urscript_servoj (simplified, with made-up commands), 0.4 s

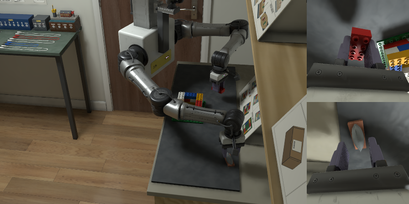R joints 86 33 -80 45 82 -93 -120, 695 -382 62, 0 0 -100, -76 -65 0, 42. L joints 97 21 -95 110 -85 86 -101, 441 17 85, 1 0 -100, -16 -99 0, 30. Torso joints 383. Base. Camera 1079 -1455 1119, -48 66 -58, 82 57 -3
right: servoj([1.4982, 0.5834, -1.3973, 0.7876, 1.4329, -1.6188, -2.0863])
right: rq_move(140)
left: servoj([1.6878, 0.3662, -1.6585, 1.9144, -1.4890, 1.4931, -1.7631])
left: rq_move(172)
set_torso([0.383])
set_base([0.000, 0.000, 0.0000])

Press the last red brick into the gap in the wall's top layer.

right: servoj([1.4976, 0.5841, -1.3964, 0.7890, 1.4327, -1.6190, -2.0857])
left: servoj([1.7091, 0.1356, -1.5911, 1.8565, -1.4426, 1.5343, -1.9990])
left: rq_move(197)
